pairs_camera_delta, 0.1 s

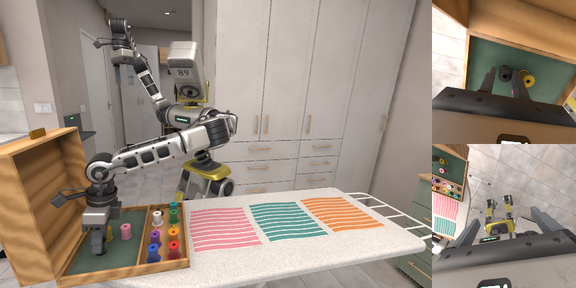R -390 -265 837, -2 97 26, -74 -19 64, 110. L -304 256 515, -16 96 23, -24 -26 93, 34. Base. Camera 1310, 2 -96 -26

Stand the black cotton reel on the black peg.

R: position x=+0 y=+0 z=+0 | L: position x=+0 y=+6 z=+2 rotation rx=-0.1 ry=+0.0 rz=+0.0 | base forward=+0 left=+0 turn_left=+0.0
